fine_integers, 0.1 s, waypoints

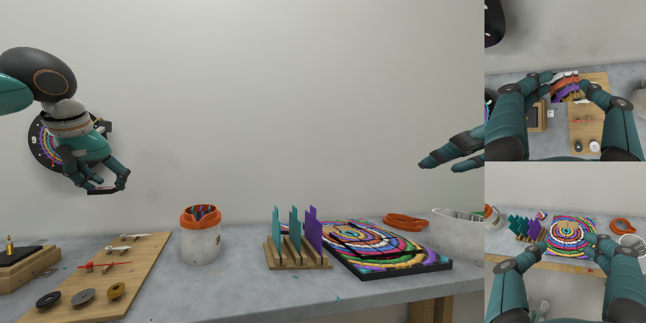R 403 -375 225, 79 13 -60, 17 -99 1, 55, tips 0 -37 146, 12 36 147, -12 36 147. L 625 250 163, 61 4 -79, -10 -99 -12, 41, tips 0 30 145, 12 -26 146, -12 -31 147. Base. Camera 198 -14 237, 99 -15 -5, -15 -99 0
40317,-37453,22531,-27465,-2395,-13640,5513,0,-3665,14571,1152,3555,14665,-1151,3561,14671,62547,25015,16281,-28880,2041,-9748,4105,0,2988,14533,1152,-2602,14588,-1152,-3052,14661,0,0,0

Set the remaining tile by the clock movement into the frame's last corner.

40321,-37486,22546,-27461,-2394,-13639,5460,0,-3602,14574,1151,3545,14683,-1152,3619,14675,62615,24965,16193,-28875,1993,-9737,2735,0,2604,14467,1152,-2570,14561,-1152,-2508,14577,-1,-3290,-2
